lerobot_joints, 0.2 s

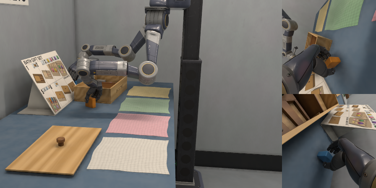R joints -18 47 46 50 9 -79 -116, 631 -115 46, 37 -2 -93, 5 100 0, 46, tips 15 17 125, 21 77 126, 4 77 125, -12 78 122, -28 80 109. L joints 74 38 -71 77 79 -98 -135, 411 279 43, 35 -22 -91, 54 84 0, 46, tips 15 -17 124, 21 -77 125, 4 -77 125, -12 -78 121, -27 -79 109. Torso joints 636. Base. Camera 34 1750 475, 8 -96 -26, -100 -8 2
{"right_j1.pos": -17.8, "right_j2.pos": 47.0, "right_j3.pos": 46.5, "right_j4.pos": 50.1, "right_j5.pos": 9.5, "right_j6.pos": -79.1, "right_j7.pos": -115.9, "right_grip.pos": 47, "right_thumb_x.pos": 14.5, "right_thumb_y.pos": 16.9, "right_thumb_z.pos": 124.9, "right_index_x.pos": 21.2, "right_index_y.pos": 77.4, "right_index_z.pos": 125.9, "right_middle_x.pos": 4.4, "right_middle_y.pos": 77.5, "right_middle_z.pos": 125.5, "right_ring_x.pos": -12.2, "right_ring_y.pos": 78.1, "right_ring_z.pos": 121.9, "right_little_x.pos": -27.8, "right_little_y.pos": 80.1, "right_little_z.pos": 109.3, "left_j1.pos": 74.2, "left_j2.pos": 38.1, "left_j3.pos": -71.2, "left_j4.pos": 77.0, "left_j5.pos": 78.7, "left_j6.pos": -97.9, "left_j7.pos": -134.5, "left_grip.pos": 48, "left_thumb_x.pos": 15.0, "left_thumb_y.pos": -16.5, "left_thumb_z.pos": 124.3, "left_index_x.pos": 21.1, "left_index_y.pos": -77.4, "left_index_z.pos": 125.0, "left_middle_x.pos": 4.1, "left_middle_y.pos": -76.9, "left_middle_z.pos": 125.0, "left_ring_x.pos": -12.4, "left_ring_y.pos": -77.9, "left_ring_z.pos": 121.4, "left_little_x.pos": -27.4, "left_little_y.pos": -79.4, "left_little_z.pos": 109.4, "t1.pos": 636.3, "forward.pos": 0.0, "left.pos": 0.0, "turn_left.pos": 0.0}

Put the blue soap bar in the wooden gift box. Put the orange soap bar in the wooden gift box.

{"right_j1.pos": -17.7, "right_j2.pos": 47.0, "right_j3.pos": 46.5, "right_j4.pos": 49.9, "right_j5.pos": 9.6, "right_j6.pos": -78.8, "right_j7.pos": -116.0, "right_grip.pos": 47, "right_thumb_x.pos": 14.6, "right_thumb_y.pos": 16.7, "right_thumb_z.pos": 124.9, "right_index_x.pos": 21.1, "right_index_y.pos": 77.5, "right_index_z.pos": 125.9, "right_middle_x.pos": 4.4, "right_middle_y.pos": 77.5, "right_middle_z.pos": 125.4, "right_ring_x.pos": -12.1, "right_ring_y.pos": 78.2, "right_ring_z.pos": 121.8, "right_little_x.pos": -27.8, "right_little_y.pos": 80.3, "right_little_z.pos": 109.3, "left_j1.pos": 73.9, "left_j2.pos": 38.2, "left_j3.pos": -71.1, "left_j4.pos": 76.6, "left_j5.pos": 78.7, "left_j6.pos": -98.0, "left_j7.pos": -135.0, "left_grip.pos": 48, "left_thumb_x.pos": 15.1, "left_thumb_y.pos": -16.4, "left_thumb_z.pos": 124.3, "left_index_x.pos": 21.1, "left_index_y.pos": -77.4, "left_index_z.pos": 125.0, "left_middle_x.pos": 4.2, "left_middle_y.pos": -77.0, "left_middle_z.pos": 124.9, "left_ring_x.pos": -12.3, "left_ring_y.pos": -78.0, "left_ring_z.pos": 121.4, "left_little_x.pos": -27.4, "left_little_y.pos": -79.5, "left_little_z.pos": 109.4, "t1.pos": 636.3, "forward.pos": 0.0, "left.pos": 0.0, "turn_left.pos": 0.0}
